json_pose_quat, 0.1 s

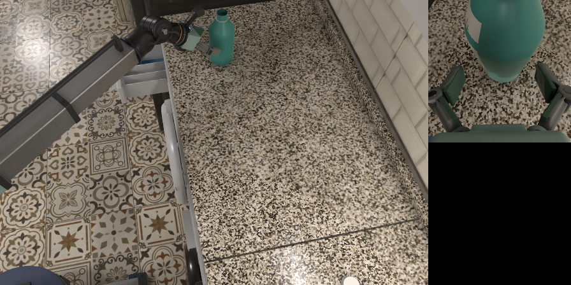R 907 596 980, 74 26 -62, 33 -94 0, 96. Base. Camera 736 -315 1902, 10 50 -86, 98 -20 0
{"arm": {"position": [0.907, 0.596, 0.980], "rotation": [0.072, -0.887, -0.154, -0.429], "gripper": 0.096}, "base": [0.000, 0.000, 0.000]}

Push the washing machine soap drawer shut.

{"arm": {"position": [0.842, 0.596, 0.978]}}
